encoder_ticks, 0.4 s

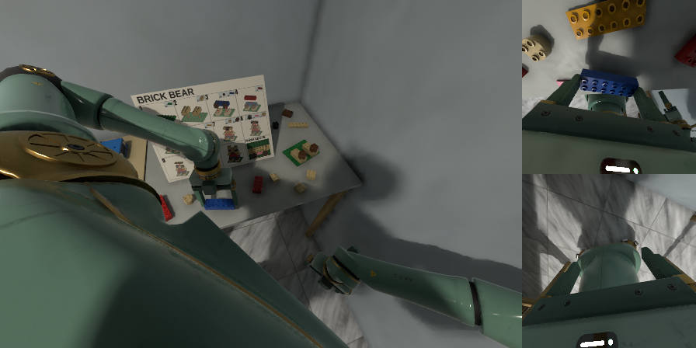R joints 76 13 -129 98 -143 63 -93, 321 -70 636, 0 0 -100, 0 -100 0, 110. L joints 50 87 -79 136 96 -73 108, 249 311 807, -16 -21 -96, 65 -76 6, 95. Torso joints 288. Base. Head 40 54. Camera 142 47 1313, 44 37 -81, 64 -77 0
2911,2201,583,3160,425,2766,995,110,2617,3039,1154,3592,3143,1213,3280,95,288,0,0,2048,2504,2668

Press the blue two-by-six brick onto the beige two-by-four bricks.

2911,2201,583,3160,424,2766,995,110,2695,2928,1221,3482,3274,1090,3377,85,288,0,0,2048,2503,2668
